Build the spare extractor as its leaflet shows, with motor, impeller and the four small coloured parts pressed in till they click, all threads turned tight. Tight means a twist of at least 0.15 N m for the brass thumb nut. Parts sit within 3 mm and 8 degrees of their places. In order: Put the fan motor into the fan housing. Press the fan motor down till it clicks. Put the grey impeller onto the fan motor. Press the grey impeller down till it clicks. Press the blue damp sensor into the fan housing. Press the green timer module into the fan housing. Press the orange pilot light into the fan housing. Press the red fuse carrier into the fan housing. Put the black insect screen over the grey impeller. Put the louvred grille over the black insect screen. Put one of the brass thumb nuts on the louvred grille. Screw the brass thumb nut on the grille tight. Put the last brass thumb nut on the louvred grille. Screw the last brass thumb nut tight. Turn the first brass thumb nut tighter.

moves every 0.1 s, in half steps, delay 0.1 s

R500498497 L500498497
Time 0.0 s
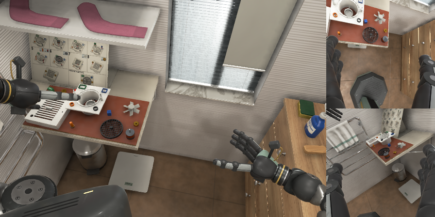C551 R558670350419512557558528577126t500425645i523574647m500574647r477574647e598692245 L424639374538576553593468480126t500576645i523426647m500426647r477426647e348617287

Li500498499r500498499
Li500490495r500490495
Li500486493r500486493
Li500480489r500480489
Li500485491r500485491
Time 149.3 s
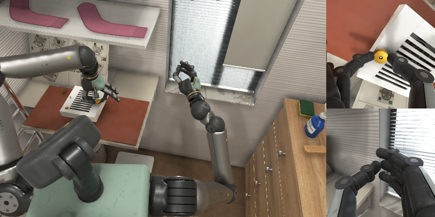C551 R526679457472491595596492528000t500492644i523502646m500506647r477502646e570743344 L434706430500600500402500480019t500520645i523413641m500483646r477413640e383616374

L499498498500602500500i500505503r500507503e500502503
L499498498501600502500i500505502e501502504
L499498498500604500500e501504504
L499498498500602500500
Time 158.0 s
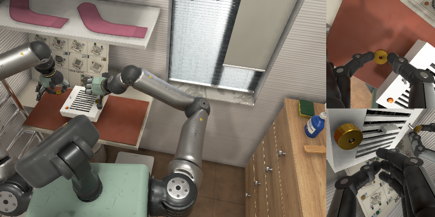C551 R427700444438562548422444471000t500492644i523502646m500506647r477502646e539682400 L388705442489597520593503535020t500520645i523413641m500482646r477413641e353626368

L542456466501464502500i500504502e554454487
L542468482501474502500i500502501r500505502e553468499
L541482500500480500500e555476507
L535494508500484500500t500493497i500501500m500511496r500504502e548484512
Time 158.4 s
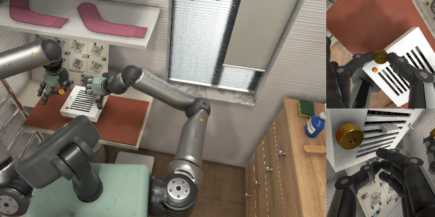C551 R428700444438562548422444471000t500492644i523502646m500506647r477502646e539682400 L397695435483597517580503560020t500520645i523417643m500483646r477419644e364615363

L523508507500490500500t500495499i500501500m500507498r500501500e528498516
L510512502t500496499i500499499m500506498r500496498
L503506500r500493497
Li500496498r500493497
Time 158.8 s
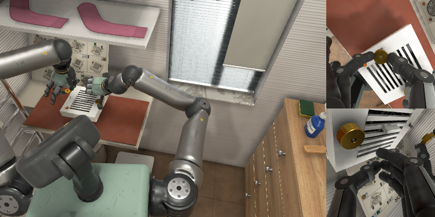C551 R428700444438562548422444471000t500492644i523502646m500506647r477502646e539682400 L402696436481597515574504567020t500520645i523418643m500482647r477421644e371613366

Li500496498r500495497
hold
L500504497
L502516499i500499499r500498499
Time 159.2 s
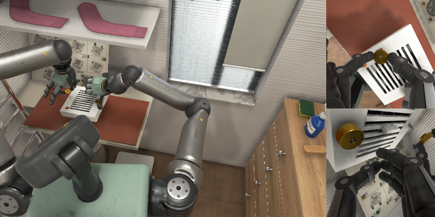C551 R428700444438562548422444471000t500492644i523502646m500506647r477502646e539682400 L402696436482597516574503567021t500520645i523413641m500482647r477414641e371613366

L500524500
L500522500
L502514499
L502506499
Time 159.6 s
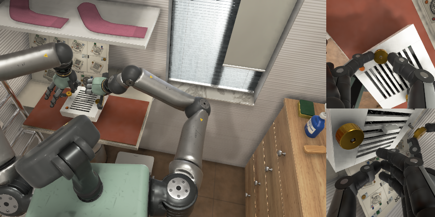C551 R428700444438562548422444471000t500492644i523502646m500506647r477502646e539682400 L402701437482597516574503567021t500520645i523413640m500482647r477412640e370615368

hold
hold
hold
L500502497
L500506497
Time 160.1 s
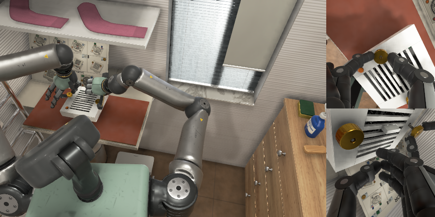C551 R428700444438562548422444471000t500492644i523502646m500506647r477502646e539682400 L402702437482597516574503567021t500520645i523413640m500482647r477412640e369616368

L500506497501500502500
L502506496
L503506497
L502506499
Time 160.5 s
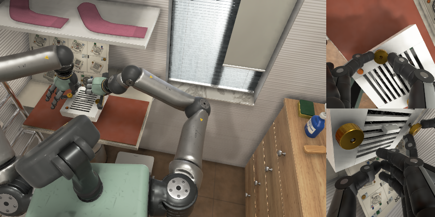C551 R428700444438562548422444471000t500492644i523502646m500506647r477502646e539682400 L402704437481597516574503567021t500520645i523413640m500482647r477412640e369616368

L499506498
L500506497
hold
L500496497t500494498i500501500m500508498r500501501
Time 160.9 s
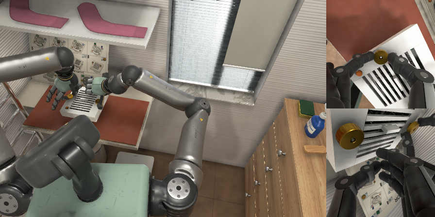C551 R428700444438562548422444471000t500492644i523502646m500506647r477502646e539682400 L402705437481597516574503567020t500520645i523413640m500482646r477412640e369617369

Li500502501r500502502
Li500503502r500503502
hold
hold
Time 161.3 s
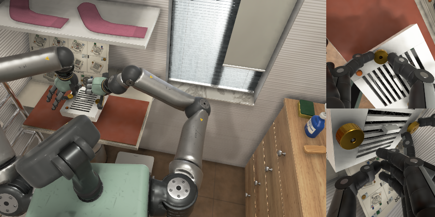C551 R428700444438562548422444471000t500492644i523502646m500506647r477502646e539682400 L402705437481597516574503567020t500520645i523415641m500482647r477414642e369617369

hold
R500500497 Lt500495498m500506498
R500504497 Li500498499r500498499
R502508499 Li500497498r500498498
R502510499 Lr500497498
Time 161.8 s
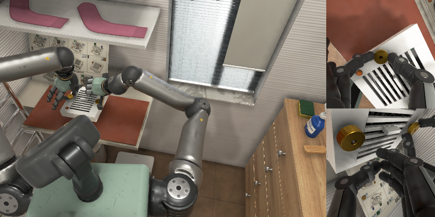C551 R428701444438562548422444471000t500492644i523502646m500506647r477502646e539682400 L402705437481597516574503567020t500520645i523415642m500482647r477415642e369617369

R502510499
R502508499
R502508499
R500510497
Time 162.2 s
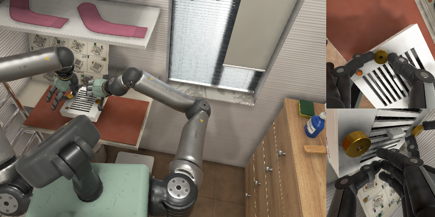C551 R428703444438562548422444471000t500492644i523502646m500506647r477502646e540684400 L402705437481597516574503567020t500520645i523413640m500482647r477412640e369617369

R500510497
R500510497
R500498497500500500500
Ri500498500m500494498r500499500
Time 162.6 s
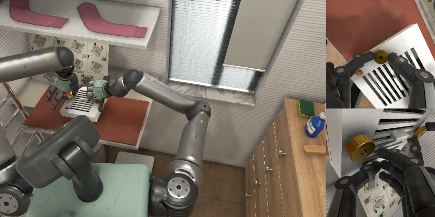C551 R428705444437561548423444471000t500492644i523503646m500506647r477502646e540685400 L402705437481597516574503567021t500520645i523413640m500482647r477412640e369617369

Ri500499499m500496498r500500501
Ri500499500r500500501
Rr500501500
Rr500500499
hold
R500502497
R500506497
Ri500499500m500495499r500499501
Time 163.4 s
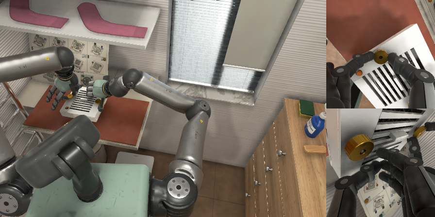C551 R428704444438561548422444471000t500492644i523502646m500506647r477502646e540685400 L402705437481597516574503567020t500520645i523413640m500482647r477412640e369617369

hold
R499506496r500499500
hold
Rm500495498 Lt500496499i500499500m500505498
R499508496 Lt500498499m500502499
Rm500496498 Lt500501500i500501500m500499500
R499510496 Li500501500
Lt500501500
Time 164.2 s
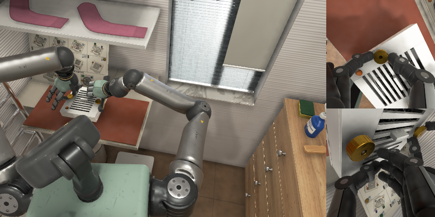C551 R428705444437561549423443471000t500492644i523503646m500506648r477501646e540685400 L402705437481597516574503567023t500521645i523413640m500481647r477412640e369617369

Lt500501500m500499500
Lt500503500m500497500
Lt500505500m500495500
Lt500504500i500497499r500497498
Lt500502500i500492495r500491494
Li500490493r500489492
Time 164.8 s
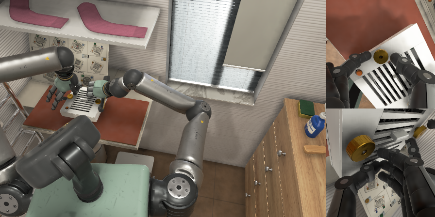C551 R428705444437561549423443471000t500492644i523503646m500506648r477501646e541685400 L402705437481597516574503567032t500526645i523411639m500477647r477411639e369617369

Li500490492r500490493
Rt500502499 Li500492494r500493494
Li500494496
L499498498499500498500r500498498
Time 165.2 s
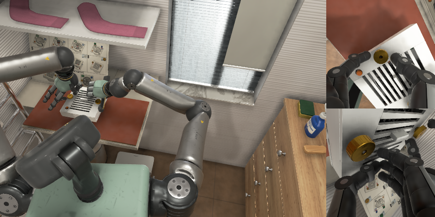C551 R428705444437561549423443471000t500492644i523503646m500506648r477501646e541685400 L402705437481597516574503567032t500526645i523399631m500476647r477399631e369617369

L499498498492500491500r500496496
L497498500485500481500i500499499r500496496
Rt500502499 L496500501481500477500r500496496
L497500503480500475500
